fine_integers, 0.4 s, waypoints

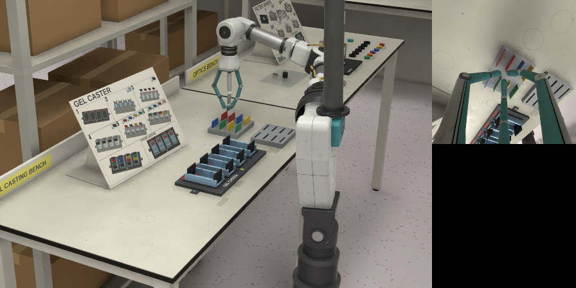R 445 -636 984, -1 2 -100, -98 20 1, 15, tips 0 -14 199, 12 7 199, -12 7 199. Base. Camera -172 1802 1953, 24 -88 -41, -96 -27 1
44513,-63632,98355,-19863,24225,313,1548,0,-1411,19938,1228,670,19892,-1230,734,19929,0,0,0

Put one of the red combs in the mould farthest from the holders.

46373,-66656,95196,-19934,24325,-32,1522,0,-1380,19944,1201,669,19885,-1193,688,19926,7,-16,1
